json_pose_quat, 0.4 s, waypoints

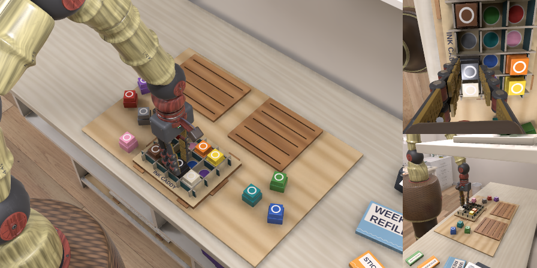R 418 -207 905, 0 1 -100, 84 -54 0, 29. Base. Camera -449 -526 2109, 61 18 -77, 20 -98 -7
{"arm": {"position": [0.418, -0.207, 0.905], "rotation": [0.003, -0.878, -0.479, -0.002], "gripper": 0.029}, "base": [0.000, 0.000, 0.000]}

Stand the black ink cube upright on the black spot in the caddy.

{"arm": {"position": [0.418, -0.207, 0.895], "rotation": [0.002, -0.878, -0.479, -0.002], "gripper": 0.024}}
